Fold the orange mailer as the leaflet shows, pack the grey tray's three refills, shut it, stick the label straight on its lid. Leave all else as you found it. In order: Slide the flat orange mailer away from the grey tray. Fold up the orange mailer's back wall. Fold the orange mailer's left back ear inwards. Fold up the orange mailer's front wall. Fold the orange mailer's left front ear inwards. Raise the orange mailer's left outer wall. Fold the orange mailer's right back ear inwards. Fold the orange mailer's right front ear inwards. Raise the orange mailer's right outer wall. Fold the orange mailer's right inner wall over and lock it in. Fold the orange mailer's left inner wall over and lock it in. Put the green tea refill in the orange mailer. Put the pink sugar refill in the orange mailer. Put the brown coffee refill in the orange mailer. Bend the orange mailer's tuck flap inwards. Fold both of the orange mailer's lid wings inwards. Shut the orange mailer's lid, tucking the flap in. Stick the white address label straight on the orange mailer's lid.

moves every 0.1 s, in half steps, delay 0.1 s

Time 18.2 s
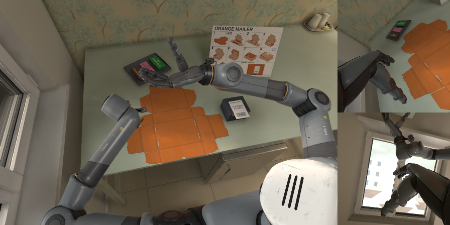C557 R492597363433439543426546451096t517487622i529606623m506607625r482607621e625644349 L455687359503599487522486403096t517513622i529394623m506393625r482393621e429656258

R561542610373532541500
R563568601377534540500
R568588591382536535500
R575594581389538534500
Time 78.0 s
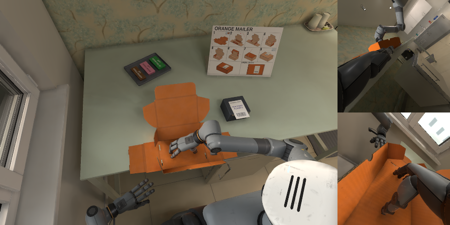C557 R519734340497600501401497487096t517490622i529606623m506607624r482607621e630697328 L468765296549571550434568468028t558397574i533357596m506347601r478356597e476707209

L498512542513498504500
L501504551
L501500554500500500500
L496492541499500504500
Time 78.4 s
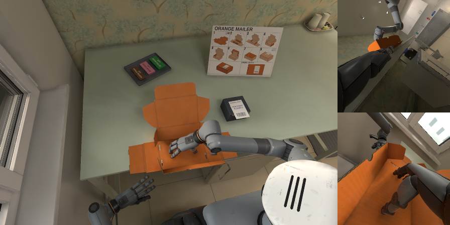C557 R519734340497600501401497487096t517490621i529606623m506607624r482607621e630697328 L468767305547568557432569474028t558397574i533357596m506347601r478356597e475711216

L489476520493500516500
L483462500490500524500
L482456496490500527500
L482456496490500527500
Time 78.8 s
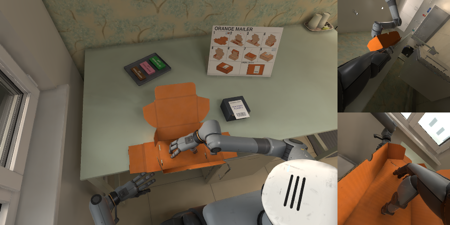C557 R518734340497600501401497487096t517490621i529606623m506607624r482607621e630697328 L465761308538576553424558471028t558397574i533357596m506347601r478356597e473707211

L483456497492502528500r500499500
L480460509493502524500
L475468529496500513500e469486509
L469476546497500506500
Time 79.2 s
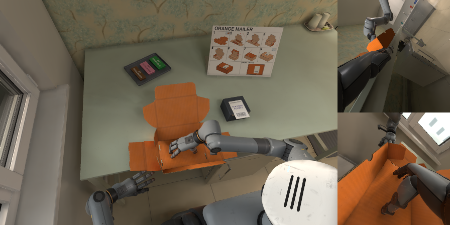C557 R518734340497600501401497487096t517490622i529606623m506607624r482607621e630697328 L461753309523585548415541468028t558397574i533357596m506347601r478357599e468702208

L467482554m500501501r500498498
Rm500502500 L476482544496500499500m500500501r500502501
L496478521490500493500
L510478504486502489500m500499499r500500499
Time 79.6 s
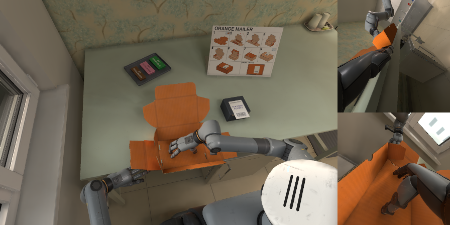C557 R518734340497600500401497487096t518490622i529606623m506607624r482607621e630697328 L456748318522586545414539467027t558397574i533357596m506350604r478358600e462702215

L517478500484502487500m500497497r500501500
Rm500501501 L520480500484502487500m500496496r500496495
L523482503486504489500m500495495
L524484504487504487500m500497496
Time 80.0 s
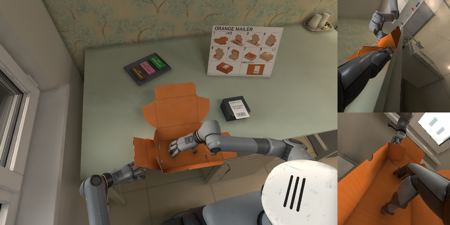C557 R518734340497600501401497487096t517490622i529606623m506607624r482607621e630697328 L460744317530589535417543464027t558397574i533357596m506350605r479360603e459701216

L524486504490504487500m500497496
L524490504493504490500m500496495
L528494505493504490500m500494493
L530496507494506489500m500493492
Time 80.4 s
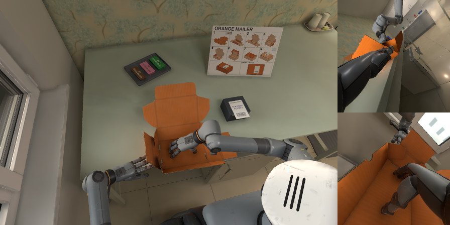C557 R518734340497600501401497487096t517490622i529606623m506607625r482607621e630697328 L466741317538588527419546463027t558397574i533357596m506350605r479359601e458701218

L530496507494506489500m500494492
L523500505494504492500m500495494
L511502503m500497495
Lm500498497
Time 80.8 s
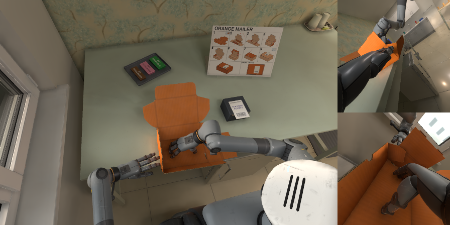C557 R518734340497600501401497487096t517490622i529606623m506607625r482607621e630697328 L472741318545587522421550464030t558397574i533357596m506344598r479359601e458702220

Lm500499498
L489502500501498504500m500499498
L467504496507496510500m500500499
L452508495513494515500
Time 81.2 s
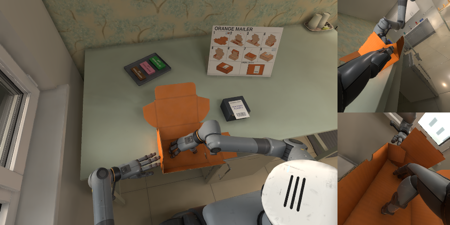C557 R518734340497600501401497487096t517490622i529606623m506607625r482607621e630697328 L470740318543587524421549463029t558397574i533357596m506345599r479359601e458702219

L449516495513492518500
L452524498516492518500m500499498
L456532499520494520500m500498496
Rm500501501 L449526498520496517500m500497495
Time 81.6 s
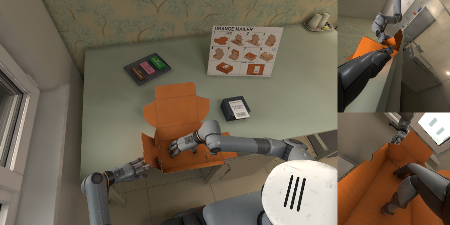C557 R518734340497600501401497487096t517490622i529606623m506607625r482607621e630697328 L460744317531588536417543464028t558397574i533357596m506347602r478359601e461702216

L428504494513498510500m500498497
L414482491501500504500
Rt500501500 L411464491494502503500
Rm500500501 L424448495487504504500m500498498e448462522
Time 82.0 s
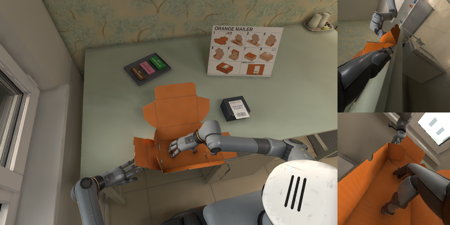C557 R518734340497600501401497487096t517490622i529606623m506608625r482607621e630697328 L444744316524587542415540466028t558397574i533357596m506348603r478359601e456700218

Rm500501500 L445428502477506509500m500499498
Rm500500499 L469414509470508510500m500498498
L483408514469510512500m500498497
Rt500502501 L489406517469510512500m500498498
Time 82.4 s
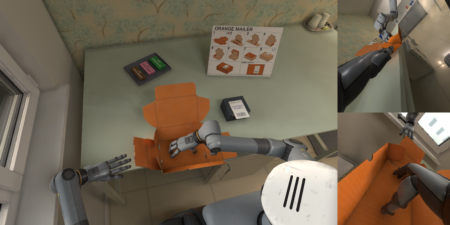C557 R518734340497600501401497488096t517490621i529606623m506607624r482607621e630697328 L434728315520594526411529465028t558397574i533357596m506348603r478359601e444689224

Rm500500501 L492406517469510512500m500498497
L493424513475508509500
L496462507487502504500
L499492504496500501500m500501501
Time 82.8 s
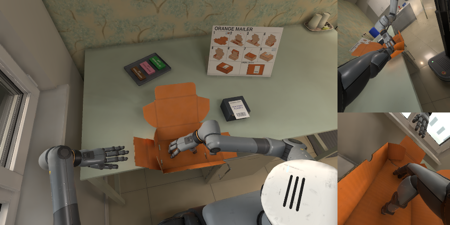C557 R518734340497600500401497488096t517490622i529606623m506607624r482607621e630697328 L432710317514599505407515467029t558397574i533357596m506346600r478359601e437679231

Rm500500501 Lm500501501
Rm500500502
hold
R501516499499500496500
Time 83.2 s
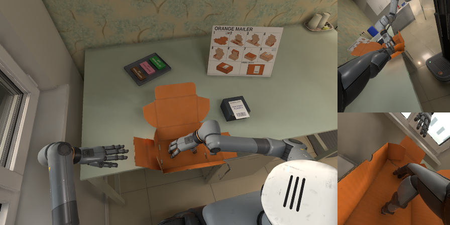C557 R518734340497600501401497488096t517490622i529606623m506607625r482607621e630697328 L432710317513599505407514466028t558397574i533357596m506347601r478359601e437679231

L499502504
R500516500 Lr500501500
Lr500497496
hold
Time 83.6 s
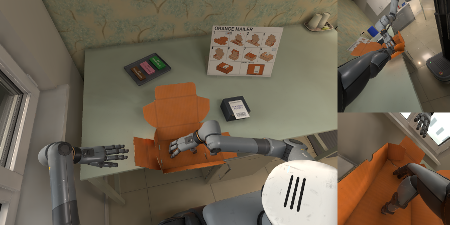C557 R518734340496600501401497488096t517490622i529606623m506607625r482607621e630697328 L432710317513599505407514466028t558397574i533357596m506347601r479360603e437679232

Rm500501500 L499502501
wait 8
Rt501501500
hold
hold
Lr500501500
Lr500497496
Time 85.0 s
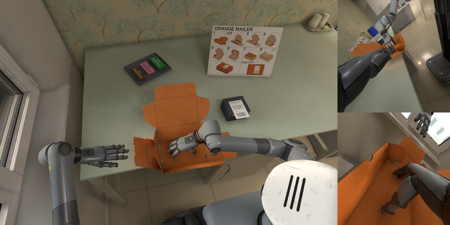C557 R518734340497600501401497488096t517490622i529606623m506607625r482607621e630697328 L432710317513599505407514466028t558397574i533357596m506347601r478359601e437679231

hold
hold
hold
hold
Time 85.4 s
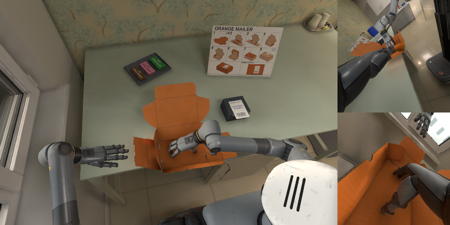C557 R518734340497600501401497487096t517490622i529606623m506607625r482607621e630697328 L432710317513599505407514466028t558397574i533357596m506347601r478359601e437679231

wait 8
Lr500501500
Lr500497496
hold
hold
hold
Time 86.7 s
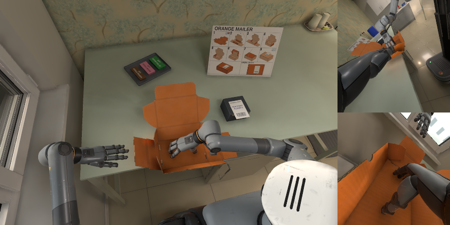C557 R518734340497600501401497487096t517490622i529606623m506607625r482607621e630697328 L432710317513599505407514466028t558397574i533357596m506347601r478359601e437679231

Rm500499500
Rm500499500
Rm500499500 Lr500499499
Rm500500501 Lt509506503i499504505m500502502
Rm500500501 Lt522529518i499511512m500511510r500499498
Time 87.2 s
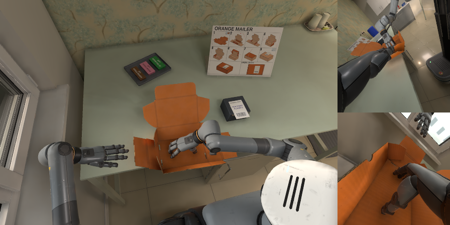C557 R518734340497600501401497487096t517490622i529606623m506607624r482607621e630697328 L432710317513599505407514466028t559398574i533358597m506348602r478359601e437679231

Lt517559536i497525521m500527518r501512509
Lt486584546i497527520m500538520r503526517
Lt444586534i497525515m500529512r503525516
Rt500502500 Lt443562514i498514507m500520505r502518510
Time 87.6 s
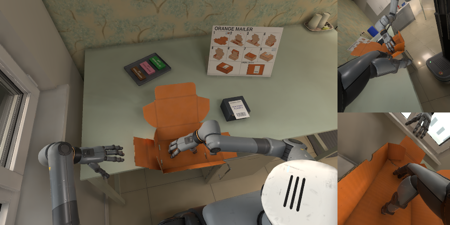C557 R518734340497600501401497487096t517490622i529606623m506607624r482607621e630697328 L432710317513599505407514466077t557479622i530386620m506384623r481381616e437679231

Rm500500501 Lt462532500i499508503r501512505
Lt486515496r501508502
Lt494506498
Lt497503499
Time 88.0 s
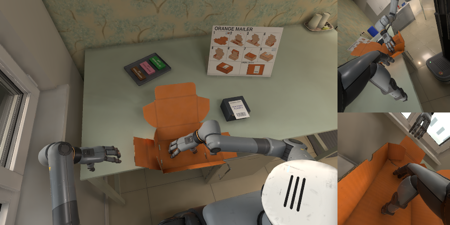C557 R518734340497600501401497488096t517490621i529606623m506608624r482607621e630697328 L432710317513599505407514466096t519512622i529394623m506393624r482393621e437679231

R500514500
R510486504
R523444511499502496500
R527408518t500497501
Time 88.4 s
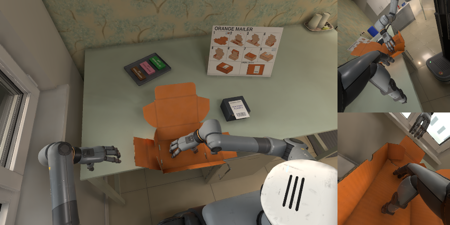C557 R520729341498600500401498488096t517492622i529606623m506607625r482607621e632695329 L432710318514599505407514466096t517513622i529394623m506393624r482393621e437679231

R531398517499502499500t500496501
R540400516t500496500
R547408518 Lt500495501i500503501m500502500r500502500
R563430525500502500500 L523488514501502501500t500487502i499512502m500508501r501507500
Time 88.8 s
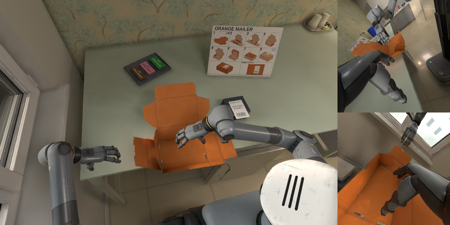C557 R529708345498600500401499489096t517487622i529606623m506607625r482607621e637686333 L432710318514599505407514466096t517512622i529395623m506393624r482393621e437679231

R582454530 L554470533501502504500t500484501i498517501m500513500r501512500e492488511
R598474531 L577458544500502506500t500493500m500513500r501512500
R604484531499502499500 L584456546500504506500t500495500i500504500m500511500r501511500
R606490531 L584456546500504506500t499497500i500501500m500505500r501505500
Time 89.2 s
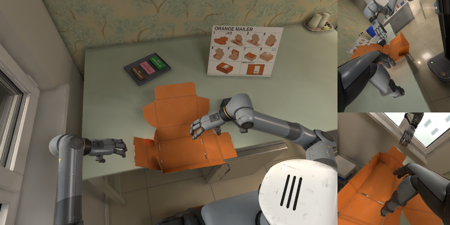C557 R548700351498600500400498490096t517487622i529606623m506607625r482607621e652680327 L446703326510599505406511469073t517499623i527411624m506408624r483408621e435676236

R604492531499502499500 L578458546500502506500t500495500i500502500m500499500r500504500
R599494530 L578464543501502504500t500499500i500501500m500501500r500501500
R598494531500502500500 L584470540503504506500t500499500r500501500
R572496523 L591482533503504506500
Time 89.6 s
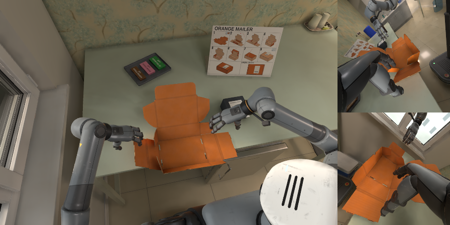C557 R569699358498600500400498491096t517487622i529606623m506607625r482607621e666674316 L463695335506600505405507471068t517495623i527411625m506410625r484411621e432674245

R533498510 L596494524501502504500
R506500503499500499500 L599504519501502504500m500501500
L598510514501504504500
R497500500 L598514514501504504500
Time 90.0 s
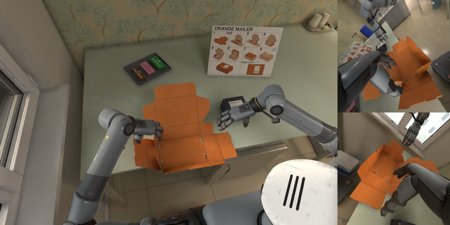C557 R573698360499600500400499492096t517487622i529606623m506607625r482607621e668672314 L484695340501600505404502473067t517495623i527411625m506411625r484411621e432674254

L598514514
L595524512501500501500
L589538512
L567562509
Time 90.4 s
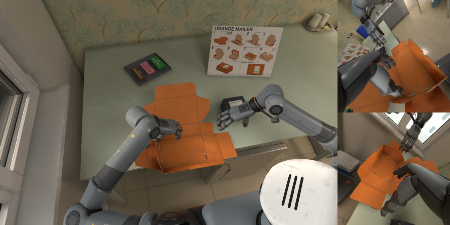C557 R574698359499600500400499492096t517487622i529606623m506607625r482607621e668672314 L504700343499600505403500474067t517495623i527411625m506411625r484411621e435677265

L537584505
L517598503
L510604501
L510602501
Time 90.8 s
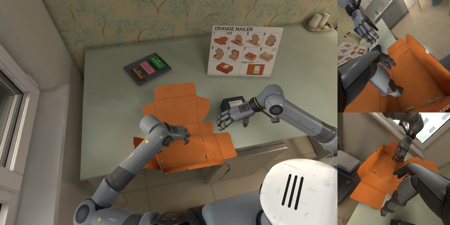C557 R573698359499600500400499492096t517487622i529606623m506607625r482607621e668672314 L510719344499600505403501474067t517495623i527411625m506411625r484411621e439685264

L510598501
L507576501
L503544500
L500522500
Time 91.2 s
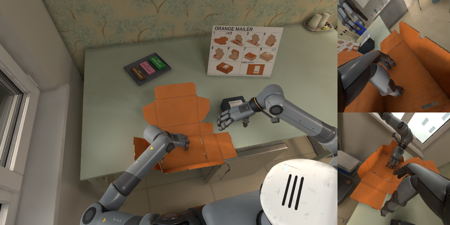C557 R573698360499600500400499492096t517487622i529606623m506607625r482607621e668672314 L511735344500600505403501474067t517495623i527412625m506411625r484411621e441690262

L497518500
L497522500
hold
hold
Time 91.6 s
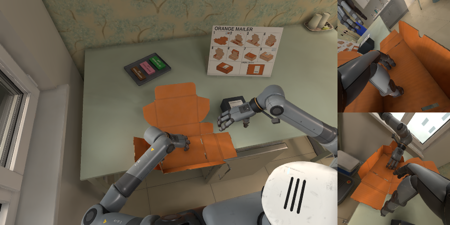C557 R574698359499600500400499492096t517487622i529606623m506607625r482607621e668672314 L512735344500600506403502474068t517496623i527412624m506411625r484411621e442691262

hold
Lt500499501
hold
hold
R497502509
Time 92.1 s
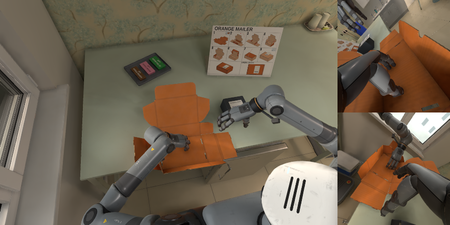C557 R574698359499600500400499492096t517487622i529606623m506607625r482607621e668672314 L512735344499600506403501474068t517496624i527412625m506411625r484411621e442691262

R496502510 Li500498500
Li500498501
Lt500499500
Li500497501
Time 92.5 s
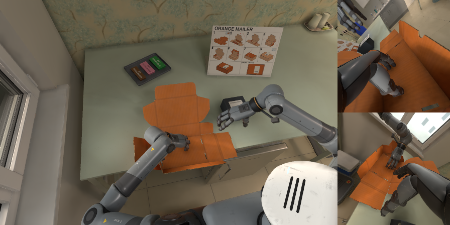C557 R573698360499600500400499492096t517487622i529606623m506607625r482607621e667673314 L512735344500600506403501474067t517496624i527412625m506411625r484411621e442691262

Li500499500
Rt517509502i501506497m500503499 Lt500496500i500502500m500502500
Rt547538498i502518491m500515496r499507498 Lt500492501i500504500m500503500
Rt559569480i503530480m500531488r498515494 Lt500492500
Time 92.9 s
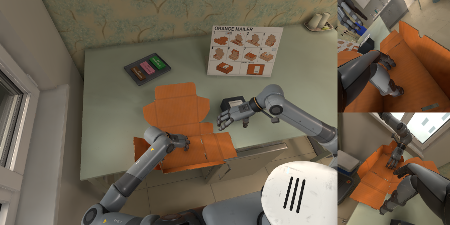C557 R573698360499600500400499492096t537497624i530611621m506612624r482609621e667673314 L512735344500600506403502474067t517496624i527413625m506413625r484411621e442691262

Rt539588460i504531477m500532486r497529484 Lt500491500
Rt498583454m500529482r497526482
Rt479554469i501509491r498519484
Ri500503496m500509491r499510490
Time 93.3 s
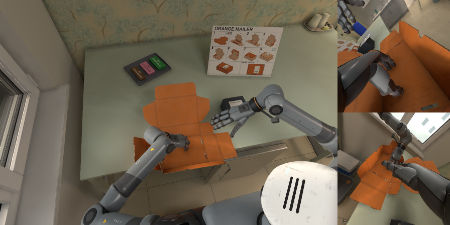C557 R573698359499600500400499492033t570596577i533640600m506650605r479639602e667673314 L512735344500600506403502474066t517495624i527412625m506414625r484411621e442691262

Rt489508497i500503496 L497522500
Rt497502499i500503496
R499502504t499501500e490526499 Lt500494500i500503500m500499500
Rt499500500e479552496 Lt500496500i500502500
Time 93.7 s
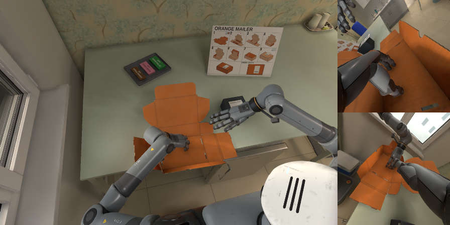C557 R573698359499600500400499492027t560603574i533640601m506653601r478644597e666675314 L512735344500600506403502474066t516495624i527412625m506414625r484411621e442691262

Re470564496 Lt500497500m500498500
Rt499501500e465564496 Li500501500
Re462562496 Lt500497500
Re469544498 Lt500498500
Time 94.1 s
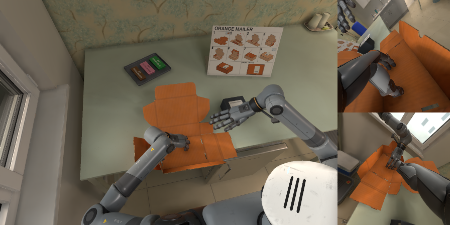C557 R573698360498600500400498492027t559603574i533640601m506653601r478644597e659688313 L512735344500600506403501474067t516496623i527412624m506412625r484411621e442691262

hold
Rt497501500
Rt496501500 Li500500501
Rt497501500
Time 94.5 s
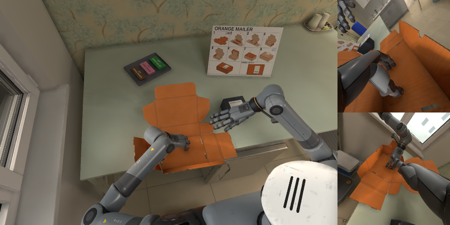C557 R573698360499600500400499492027t558603574i533640601m506653601r478644597e658691313 L512735344500600506403502474067t517496623i527412625m506412625r484411621e442691262

Rt500500501i500502497
R503506500494506500500t501500500 Li500499500
R510514493484516502500t502499500i500503496
R514520489477522503500t500500499
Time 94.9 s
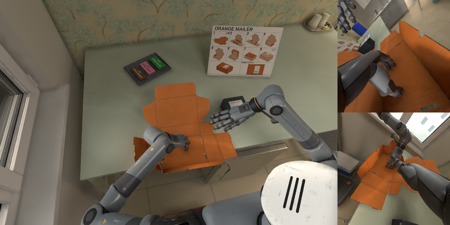C557 R574700358498600495400498497027t558603574i533639601m506653601r478644597e658691311 L512735344500600506403502474067t517496623i527412625m506412625r484411621e442691262

R515520487475524503500t499500500
R514518489473526505500
R513516490475526503500 Lm500499500
R511516489473526502500 Lt500499501
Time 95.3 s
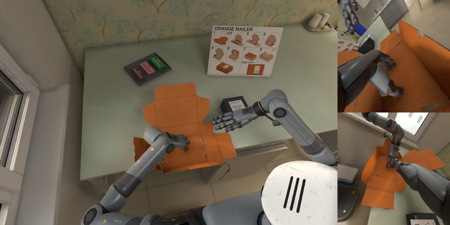C557 R577703354493597477401496517027t558603574i533640600m506653601r478644597e661693304 L512735344500600506403502474067t517496623i527412625m506412625r484411621e442691262

R510516487475524503500
R508516489475524503500
R508514491475524503500
R507512493475526503500
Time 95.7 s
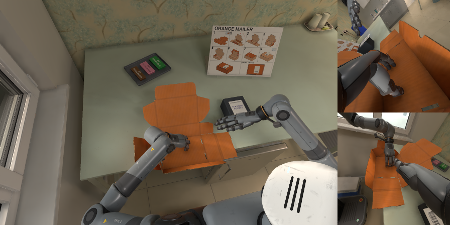C557 R580706351485591462406499535027t558603574i533640600m506653601r478644597e663695298 L512735344500600506403501474068t517496624i527412625m506411625r484411621e442691262

R507510493475526503500 Lt500497500i500501500
R507510493475524503500 Lm500501500
R506510494475524503500
R504508496475526503500
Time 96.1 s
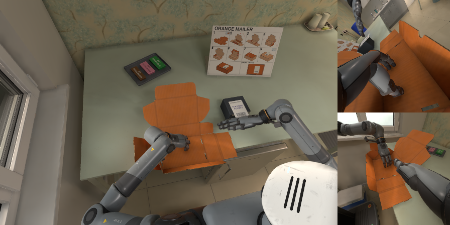C557 R581707348474582449414505551027t558603574i533640600m506653601r478644597e664696292 L512735344500600506403501474067t517496623i527412624m506412625r484411621e442691262

R501508496475526503500 Li500500501
R501508499475524503500 Lt500498500
R500506500475524503500 Lm500499500
R499506504475524503500
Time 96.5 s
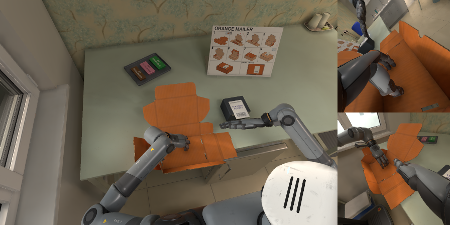C557 R581708346462571441425514565027t558603574i533640600m506653601r478644597e664698287 L512735344500600506403502474067t517496623i527412625m506412625r484411621e442691262

R499508504475524503500
R497508509475526503500
R494508511475526503500 Li500499500
R490506513475524503500
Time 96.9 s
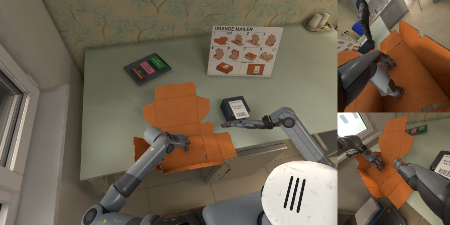C557 R580709347449558437438525574027t558603574i533640600m506653601r478644597e664699284 L512735344500600506403502474068t517496623i527412625m506411625r484411621e442691262

R486506517476524502500e490512496
R483506520475526503500e490512499
R482506521475526503500e492508500
R480506523475524503500
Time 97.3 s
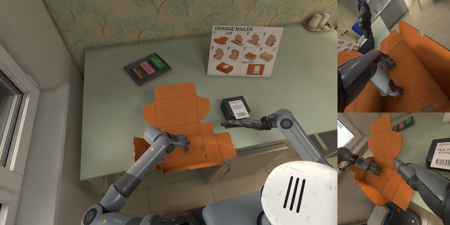C557 R577709350436545438451539578027t558603574i533640600m506653601r478644597e662701283 L512735344500600506403502474068t517496623i527412625m506411625r484411621e442691262

R478506526475524503500
R476506527475526503500
R475504529476526502500
R474510533477522503500
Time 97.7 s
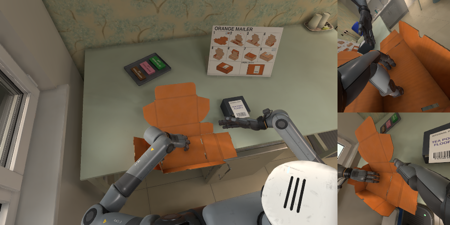C557 R571709355424532444465552578027t558603574i533640600m506653601r478644597e660702285 L512735344500600506403502474068t517496623i527412625m506411625r484411621e442691262

R469520540482520502500
R452524535487514502500
R428518519494506500500
R435512504
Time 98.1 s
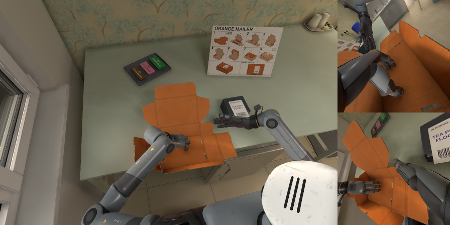C557 R561713361418525449471560575027t558603574i533640600m506653601r478644597e655705291 L512735344500600506403502474068t517496623i527412625m506411625r484411621e442691262

R474506489
R505502477504500501500
R514500466513500501500
R511500457521498504500
